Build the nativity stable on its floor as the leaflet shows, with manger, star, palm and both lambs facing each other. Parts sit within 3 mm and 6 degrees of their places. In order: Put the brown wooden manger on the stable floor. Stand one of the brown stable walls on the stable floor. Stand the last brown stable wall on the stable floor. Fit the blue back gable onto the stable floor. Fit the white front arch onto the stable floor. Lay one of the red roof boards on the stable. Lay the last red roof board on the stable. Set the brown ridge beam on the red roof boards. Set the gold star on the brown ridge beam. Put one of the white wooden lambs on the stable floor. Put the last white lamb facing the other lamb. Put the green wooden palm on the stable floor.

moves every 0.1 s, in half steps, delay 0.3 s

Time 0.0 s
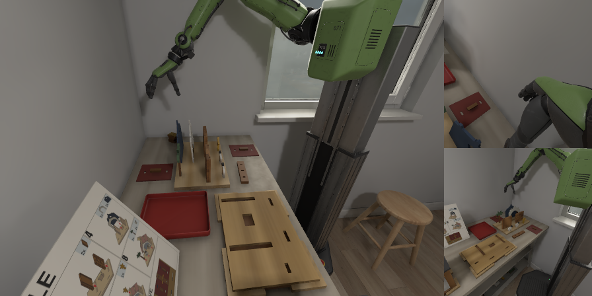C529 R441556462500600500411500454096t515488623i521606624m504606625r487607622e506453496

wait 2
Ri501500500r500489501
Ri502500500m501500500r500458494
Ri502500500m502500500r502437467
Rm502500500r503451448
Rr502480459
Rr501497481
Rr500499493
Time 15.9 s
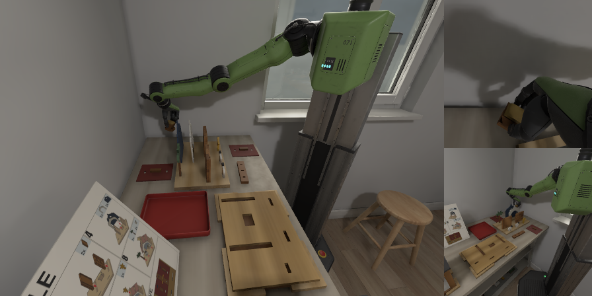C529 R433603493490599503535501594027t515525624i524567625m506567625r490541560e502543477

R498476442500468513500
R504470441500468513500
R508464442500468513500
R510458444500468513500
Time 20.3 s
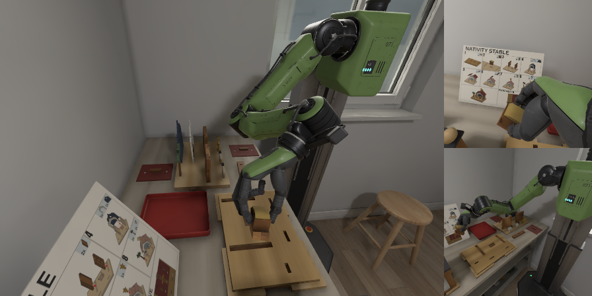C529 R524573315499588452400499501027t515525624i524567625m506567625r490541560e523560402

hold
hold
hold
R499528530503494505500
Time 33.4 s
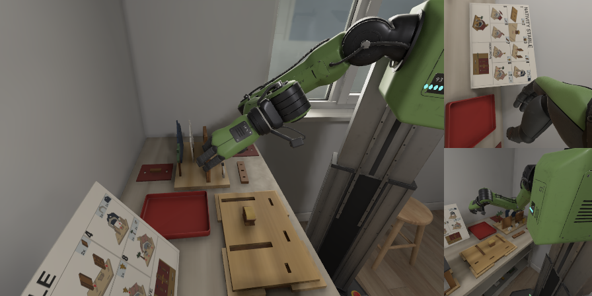C529 R496567362459577548423499436039t515520625i523574625m506574625r490540566e533553424

B500500433
B500500438
B500500444
B500500450
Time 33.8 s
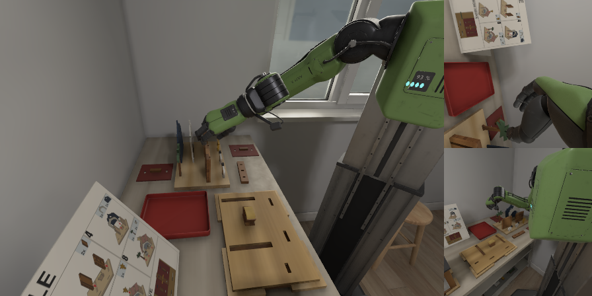C529 R495567393470577556411499455039t515520625i523574625m506574625r490540566e544553445

B500500457
B500500465
B500500472
B500500480
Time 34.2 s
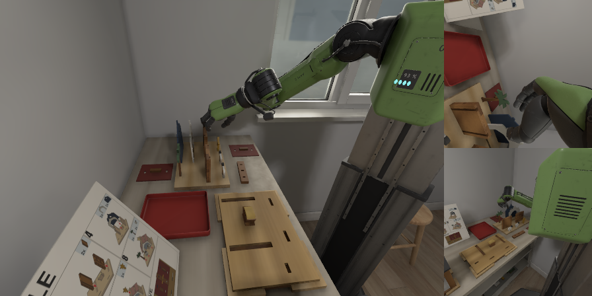C529 R499567414479577560405499469039t515520625i523574625m506574625r490540566e555553458

B500500488
R500500497
hold
hold
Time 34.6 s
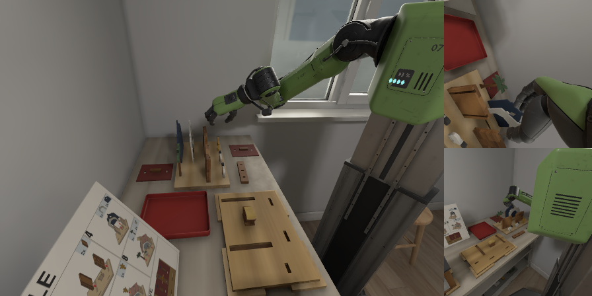C529 R501567422483577561403499475039t515520625i523574625m506574625r490540566e560553463

hold
R500498500
hold
hold
hold
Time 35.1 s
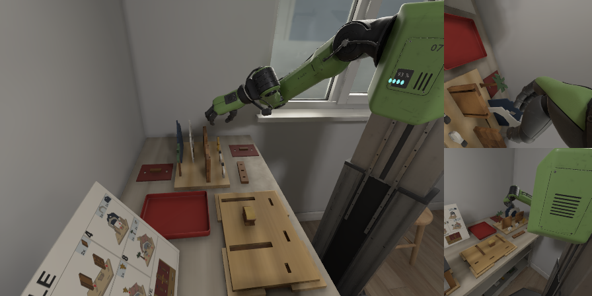C529 R501567422483577561403499475039t515520625i523574625m506574625r490540566e560554462

R500504500
R500512500e500512500
R500518500e498520499
R501514498e498518499
hold
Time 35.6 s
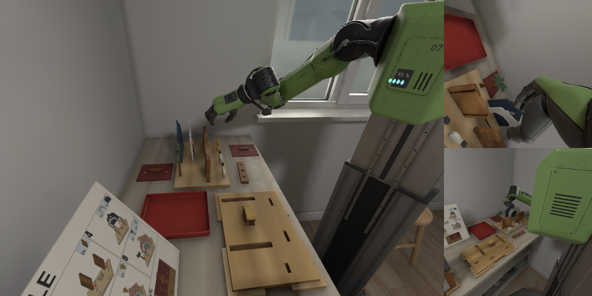C529 R501567422483577561403499475039t515520625i523574625m506574625r490540566e560554463

hold
R500500500499502502500t500501500i500499500m500499500
R504512498492510501500t500503500
R503528497483516499500t500506499i500497500m500497500r500500498
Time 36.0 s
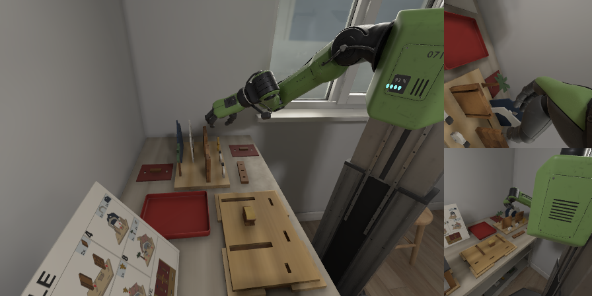C529 R501570422483577561403499475039t515520625i523574625m506574625r490540566e560557462

R484550495483516496500t500502500i500499500m500499500r500500499
R462564493487510494500t500505499i500497499m500497499r500500499
R454568493489506494500t499499500i500499500m500499500r500500501
R457564499490502497500
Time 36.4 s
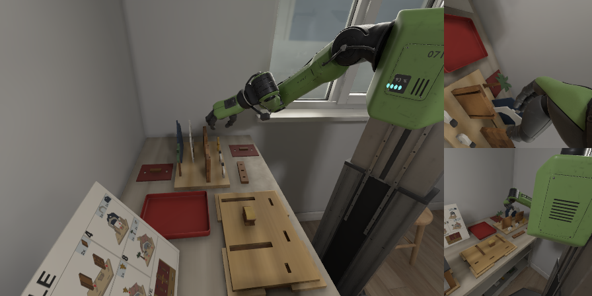C529 R501574421488582556401497483033t516524624i523572625m506572625r490540565e562559461

R466552501493500499500
R477536500494500501500
R488518498
hold
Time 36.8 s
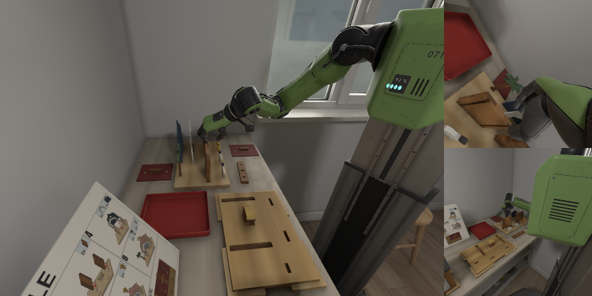C529 R492588420494586550401500487032t515524624i523571625m506571625r490540566e563564456

hold
hold
R500522503497500500500
R500544503493500499500
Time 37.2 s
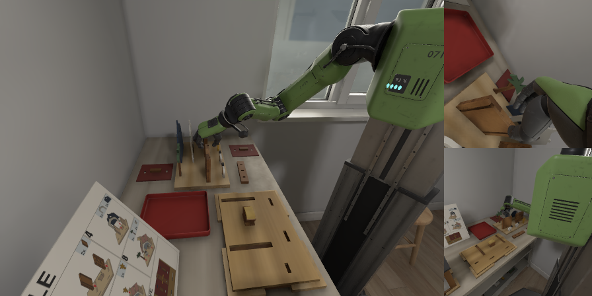C529 R490592420494587548401500487033t515523624i523571625m506571625r490540566e564564456

R500546503493500499500
R500532500496500499500
R500524500496500499500
R501518498
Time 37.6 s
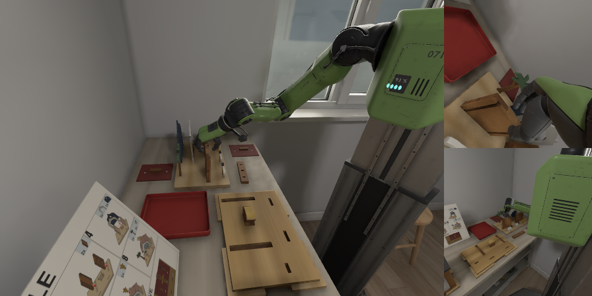C529 R490599421494589545401500487033t515523624i523571625m506571625r490540566e567565457

R501512498
hold
R500500500500500500500
hold
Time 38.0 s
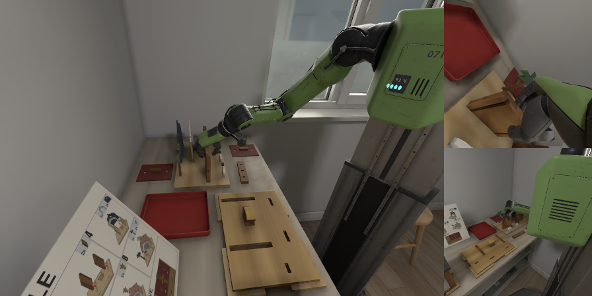C529 R490603421494590543401500487033t515523624i523571625m506571625r490540566e568566457

Rt500503500i500496500m500496500
Rt500504500i500495500m500495500
Rt500504500i500495500m500495500
Rt500504500i500495500m500495500
Rt500503500i500495500m500495500
Rt500503500i500495500m500495500
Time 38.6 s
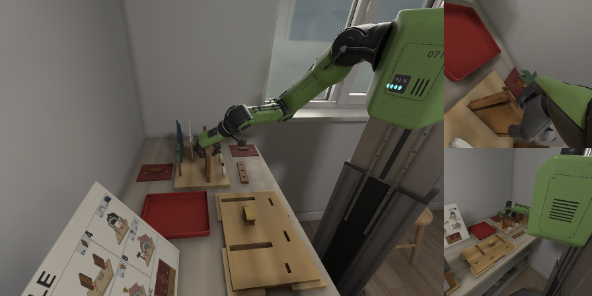C529 R490603421494590543401500487026t515526624i523567625m506567625r490540566e568566457

Rt500503500i500494500m500495500
Rt500504500i500494500m500495500
Rt500501500m500495500
Rt500502499i500498499m500499499
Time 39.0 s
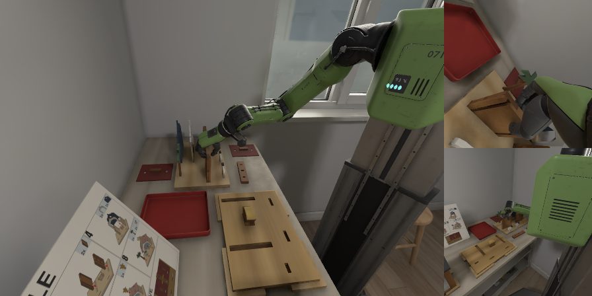C529 R490603421494590543401500487016t515530624i523561626m506561625r490540566e568566457

Rt501507498i500497498m500499498r500500498
Rm500499499r500500497
Rr500500497
Rt500506499i499496499r500500497
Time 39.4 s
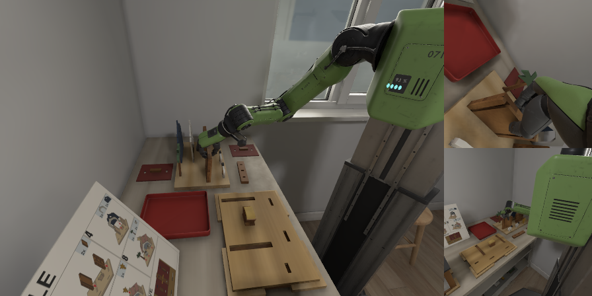C529 R490603421494590543401500487013t515529624i524558626m506558625r490540566e568566457

hold
Rm500497499r500501498
hold
R500498500
R500488497r500501498
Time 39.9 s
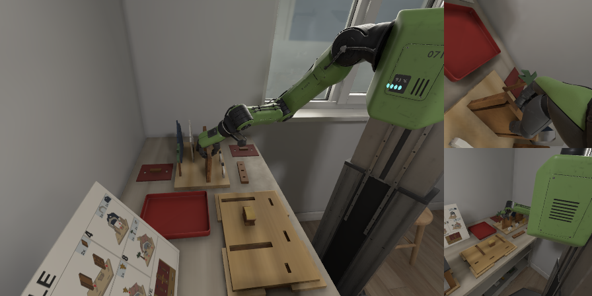C529 R490603421494590543401500487012t515531624i524558626m506558625r490541561e568566457

R501478496503500500500
R505468494504500501500
R511458493504500501500
R527444496507500501500
R538440497507500501500
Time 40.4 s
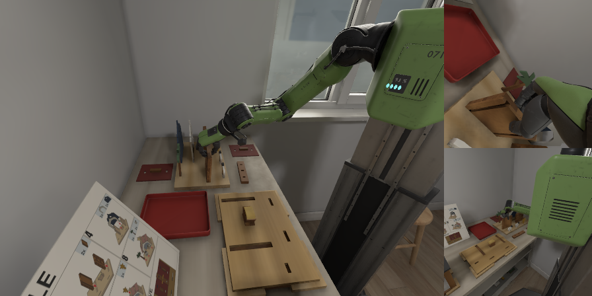C529 R490600420495590544401500488013t515531624i524558626m507558625r490542559e567566456

R530460498506500499500
R513486500503500500500
R500498500
hold
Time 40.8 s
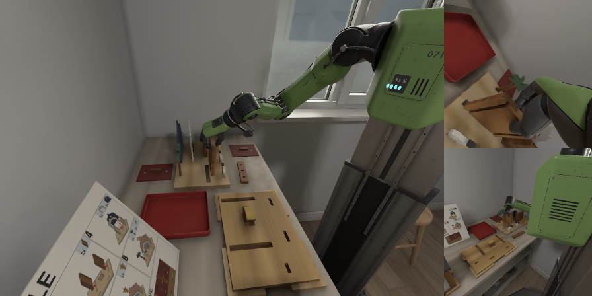C529 R496589420493587548401499487012t515531624i524558625m507558625r490542558e565563458

hold
hold
B500500503
B500500512
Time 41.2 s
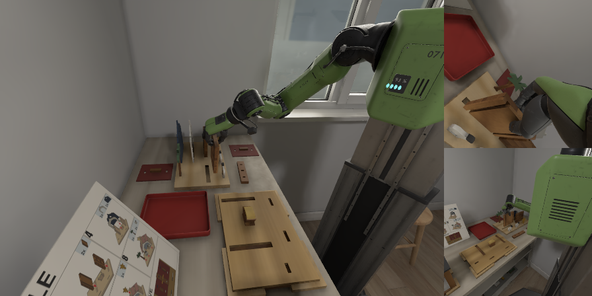C529 R496588420493587549401500487012t515531624i524558625m507558625r490542558e565563458

B500500526
B500500539
R501498496 B500500551
R501498496t501507498 B500500561
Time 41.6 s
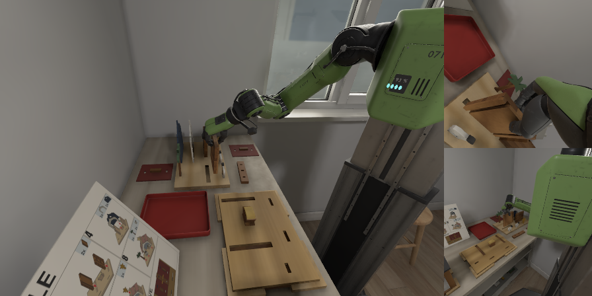C529 R495588417492587548401500485012t515531624i524558625m507558625r490542558e562563456

B500500568
R500500497 B500500573
B500500575
B500500576
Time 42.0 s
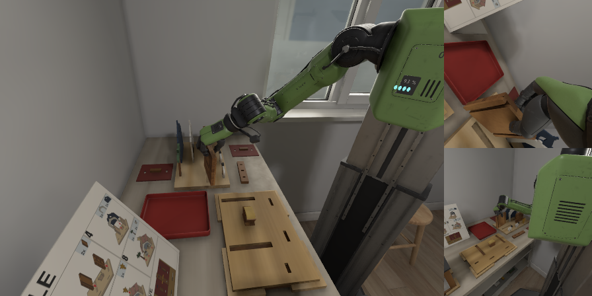C529 R492588394485587546405500469012t515531624i524558625m507558625r490542558e551564442

R501498498500500500500 B500500573
B500500569
B500500561
R502500501 B500500551
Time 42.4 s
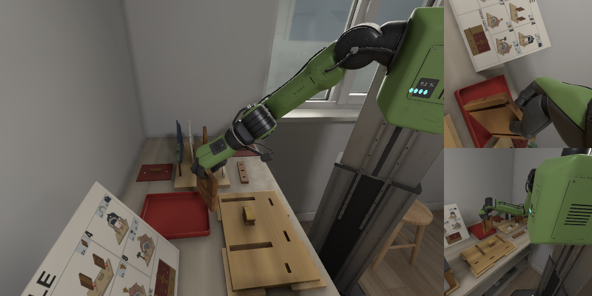C529 R492588361475587542414500449012t515531624i524558626m507558625r490542558e539564421

B500500540
R500500503 B500500528
B500500514
R500498503
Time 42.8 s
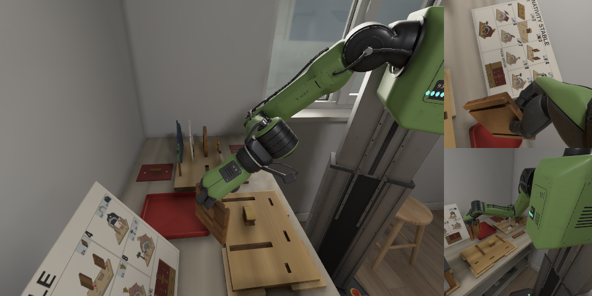C529 R498588337468587537424500435012t515531624i524558626m507558625r490542558e534564406

hold
hold
hold
hold
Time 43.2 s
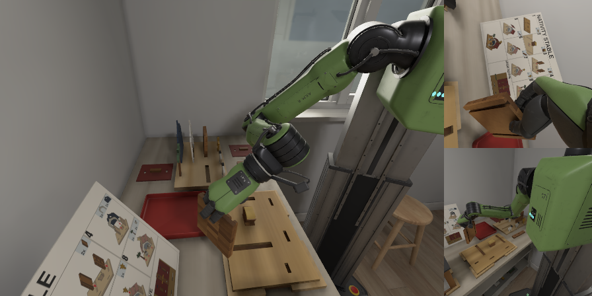C529 R500588333466587536427500432012t515531624i524558626m507558625r490542558e533563404

R500498500500500500500
R500496500
R500492500e500494500
hold
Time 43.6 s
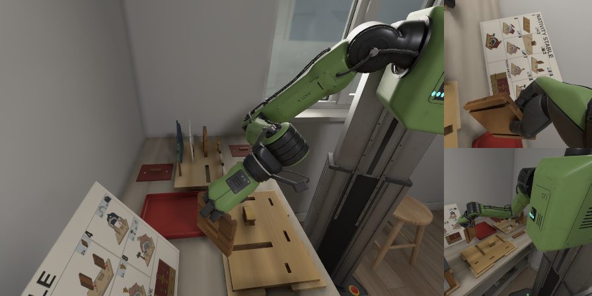C529 R500588333466587536427500432012t515531624i524558626m507558625r490542558e533563404

hold
hold
hold
R498500506501488506500
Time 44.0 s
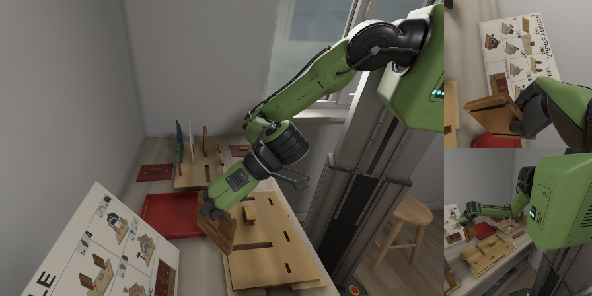C529 R500587333466587536427500432012t515531624i524558626m507558625r490542558e533562404

R496502512500474513500
R498504512500468513500
R507506508501466508500
R516506503502466507500
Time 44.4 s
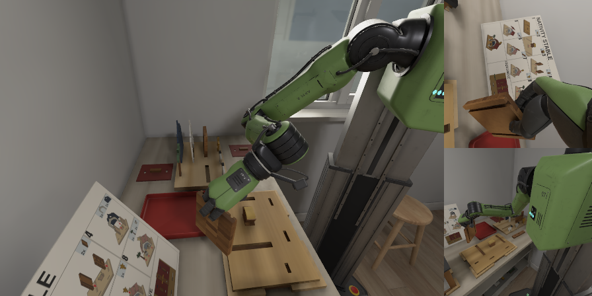C529 R499587334459585533433497426012t515531624i524558626m507558625r490542558e532558410

R521508499502466504500
R528510500502466501500
R533512501503466500500
R540514502503466497500
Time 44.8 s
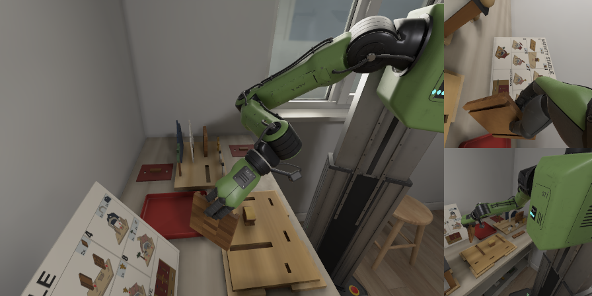C529 R501589334447582522454494411012t515531624i524558626m507558625r490542558e527547419

R546514501502466494500
R550516505503468493500
R553516507503468490500
R558516508504468488500
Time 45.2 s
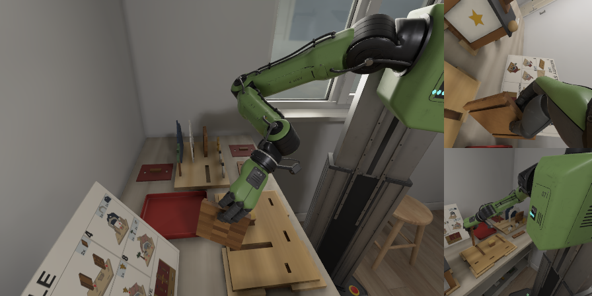C529 R509591334445583509479497402012t515531624i524558626m507558625r490542558e523536424

R558514511504468488500
R551512510504474488500
R542510508503480490500
R525506505501490493500t502506498i499497499
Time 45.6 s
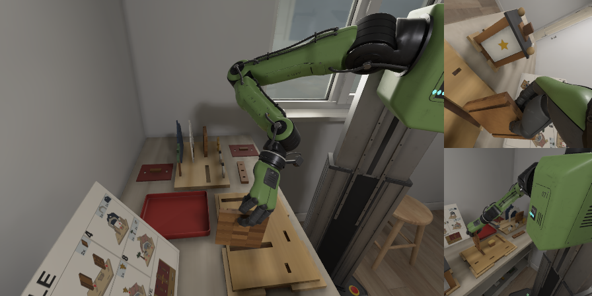C529 R521595335450587500502501400012t515531624i524558626m507558625r490542558e519527425

hold
R500498500
hold
R500500500502498501500
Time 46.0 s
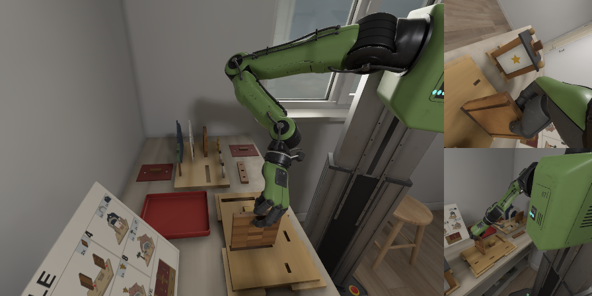C529 R527596336455589496511502401012t516531624i524559626m507558625r490542558e518524425

R500502500502494504500
R502504501502490504500
R502504501500492503500
R500506500t500506499
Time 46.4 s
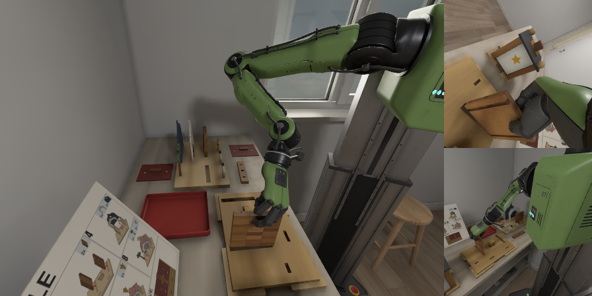C529 R526597336454589496513503401012t516531624i524559626m507558625r490542558e517523424

hold
hold
hold
R503502500499498502500
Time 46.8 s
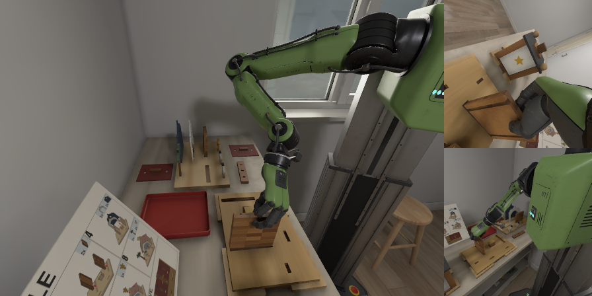C529 R526598336453588495517503401012t516531624i524559626m507558625r490542558e518524425

R503504500
R502504501
R500504500500498500500
R501504498
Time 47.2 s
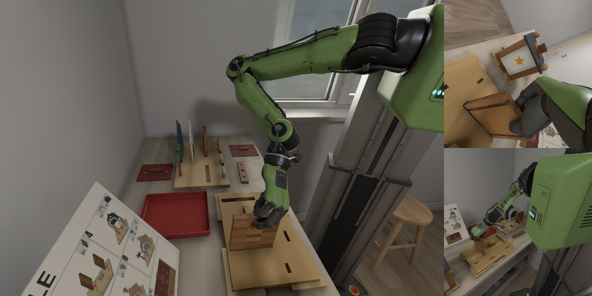C529 R527598336452588494518503402012t516531624i524559626m507558625r490542558e520526426

R501506498498500499500
Rt499506498
R502500501
hold
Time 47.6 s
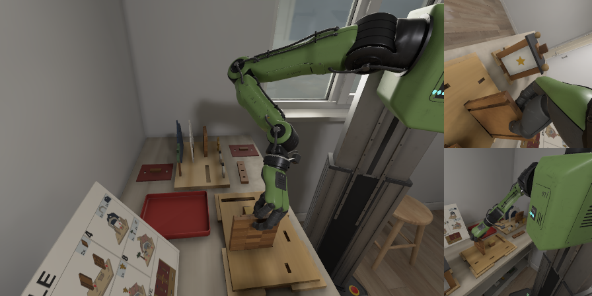C529 R527600336453588493518502402012t516531624i524559626m507558625r490542558e521528427

hold
R503500500499500502500
R504498501499502502500
R503500503498502499500
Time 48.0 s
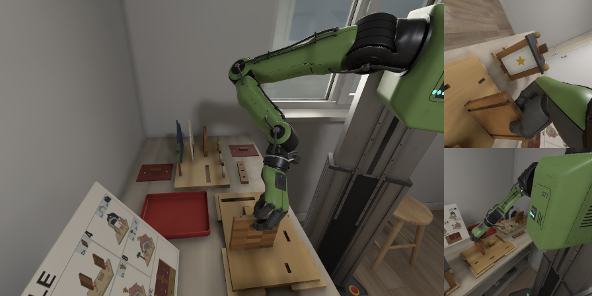C529 R527600336453588493518502402012t516531624i524559626m507558625r490542558e521528428

R499502502500500497500
R494506501499500494500
R493506499
R496502499500500497500
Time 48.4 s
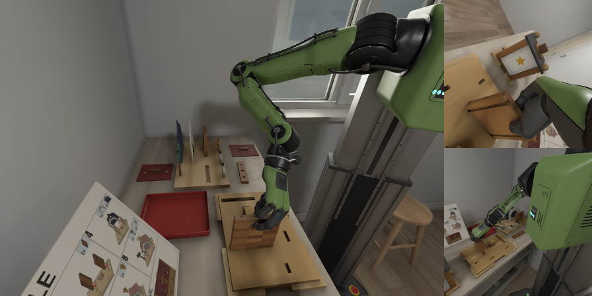C529 R527600337453588493517501401012t516531624i524559626m507558625r490542558e522529428

hold
hold
hold
R500504500
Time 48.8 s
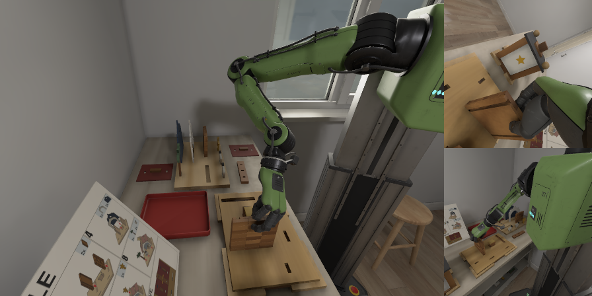C529 R526601336456589493517501401012t516531624i524559626m507558625r490542558e520526427

R500508500497500500500
hold
hold
R500500500500500500500
hold
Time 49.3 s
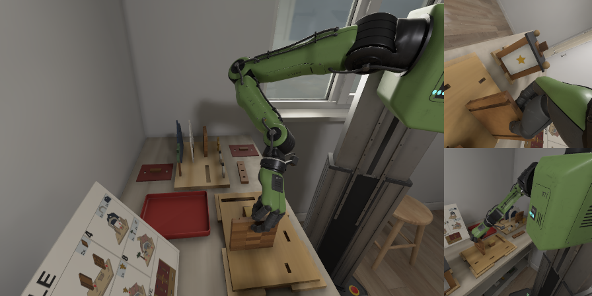C529 R526602336456589492517500401012t515531624i524559626m507558625r490542558e522529428

Rt500504500i500498500
Rt500501500i500499500m500499500
Rt500499500i500501500m500501500
Rt500498500i500502500m500502500
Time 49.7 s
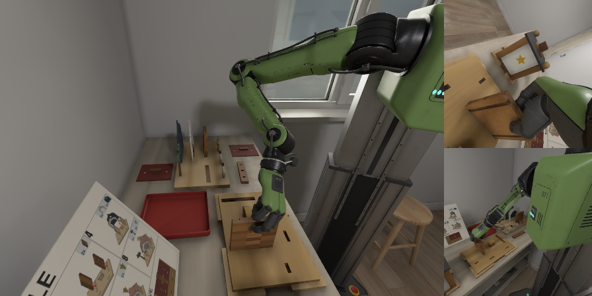C529 R526602336455589492517500401013t515530624i524559626m507558626r490542558e522528428

Rt500497500i500504500m500504500
Rt500496500i500505500m500505500
Rt500496500i500508500m500508500r500499503
Rt500499500r500499505
Rr500499505
Rr500499504
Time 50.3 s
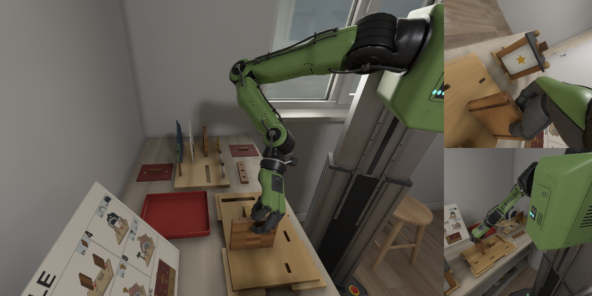C529 R526602336455589492517500401022t515526624i524564626m507563625r490542559e522528428

hold
Rr500500502
Rt500499500
hold
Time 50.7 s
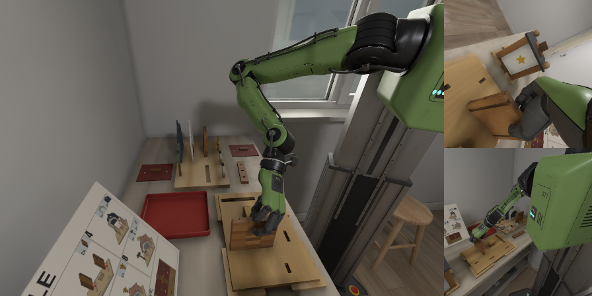C529 R526602336455589492517500401028t515526624i524569626m507568625r490540566e522528428

hold
R500496500e500496500
R500482500e500482500
R500466500e500466500
R502454501e495452496
R502446501e491444492
R502446501e489442491
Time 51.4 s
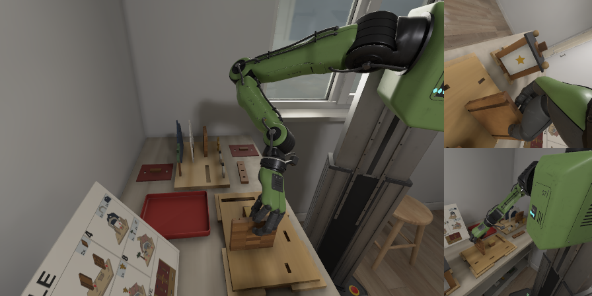C529 R526599336456589492517500401028t515525624i524569626m507568625r490541566e522524428

R499454502e497452497
R499464502e511470509
R500480503e514488511
Re506498505
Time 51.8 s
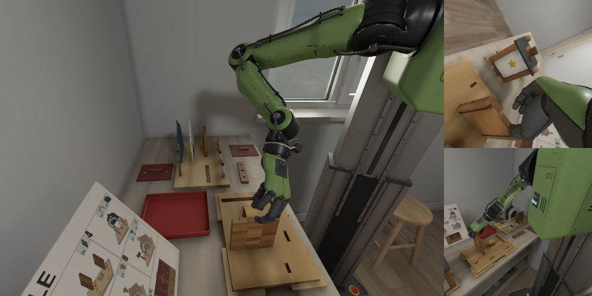C529 R526588336456589493517500401028t515525624i524569626m507568625r490541566e520513427

hold
R500500497
hold
Rt500499500i500501500m500501500
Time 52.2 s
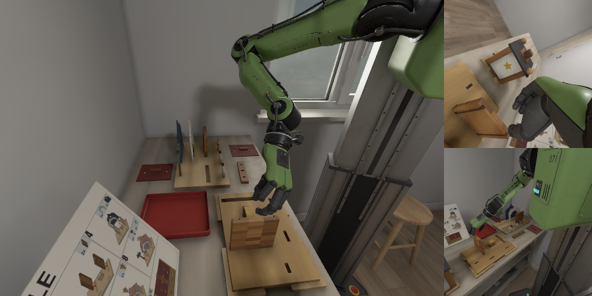C529 R526585337455589492517500401028t515525624i524569626m507568625r490541566e522511429

R503480497502502504500t500498500i500502500m500502500
R505456494505504507500
R502454491506504505500
R498468490506502499500
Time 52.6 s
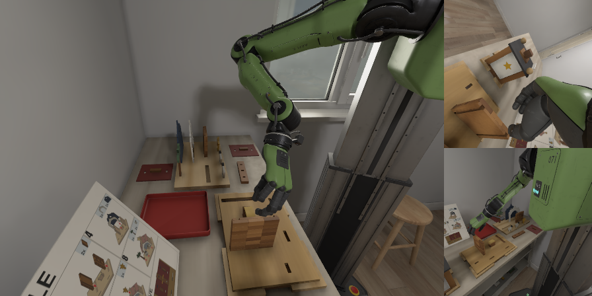C529 R526584337455589492517500401029t515525624i524569626m507569625r490541566e522511428

R497478487504500495500
R501480480502500491500
R504484483501500493500
hold
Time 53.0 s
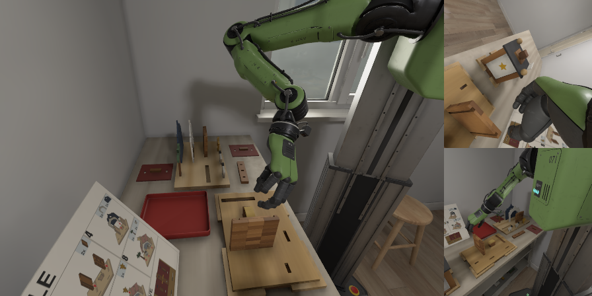C529 R526576335454589496515504401032t515523624i524571626m507570625r490541566e511497417

hold
R500500503498500499500
R499500502
hold
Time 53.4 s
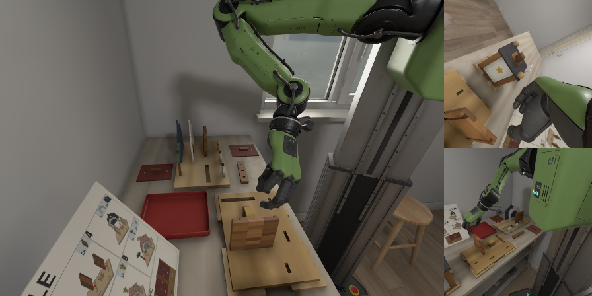C529 R526573332457590497515504401032t515523624i524571626m507570625r490541566e507489410

hold
hold
hold
R500498500
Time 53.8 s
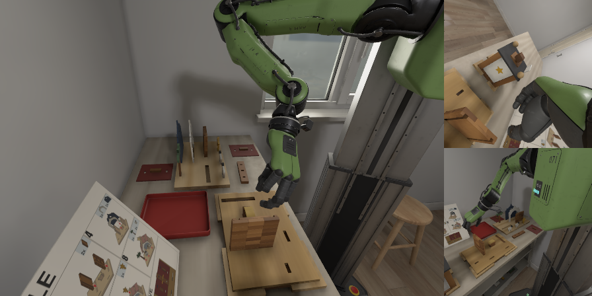C529 R526574332458590496515503401032t515523624i524571626m507570625r490541566e508490411

hold
hold
hold
B500500495
